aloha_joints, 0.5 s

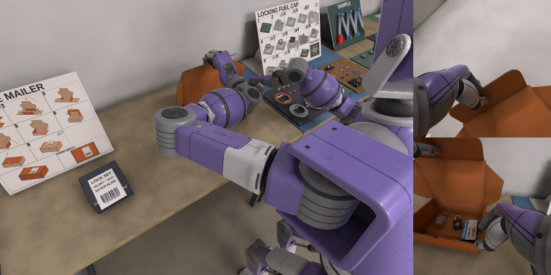R joints 46 32 -22 116 36 -76 55, 515 -114 913, 2 50 -87, 99 -14 -6, 30, tips 15 24 125, 21 69 125, 4 69 125, -12 70 122. L joints 103 26 -103 109 -30 -89 104, 611 7 1080, 91 -2 -40, -40 0 -91, 0, tips 15 -36 124, 21 -49 125, 4 -50 125, -13 -51 121. Torso joints 438. Base. Camera 37 446 1520, 51 -39 -77, -57 -82 3
[1.801, 0.448, -1.793, 1.904, -0.527, -1.547, 1.814, 0.00, 0.015, -0.036, 0.124, 0.021, -0.049, 0.125, 0.004, -0.050, 0.125, -0.013, -0.051, 0.121, 0.806, 0.562, -0.384, 2.029, 0.637, -1.327, 0.956, 0.32, 0.015, 0.024, 0.125, 0.021, 0.069, 0.125, 0.004, 0.069, 0.125, -0.012, 0.070, 0.122, 0.438, 0.000, 0.000, 0.000]

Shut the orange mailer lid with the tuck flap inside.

[1.650, 0.336, -1.962, 1.601, -0.951, -1.682, 2.049, 0.00, 0.017, -0.048, 0.120, 0.020, -0.044, 0.123, 0.004, -0.047, 0.124, -0.012, -0.048, 0.120, 0.807, 0.555, -0.395, 2.001, 0.635, -1.328, 0.949, 0.38, 0.015, 0.024, 0.125, 0.021, 0.080, 0.127, 0.004, 0.069, 0.125, -0.012, 0.070, 0.122, 0.439, 0.000, 0.000, 0.000]
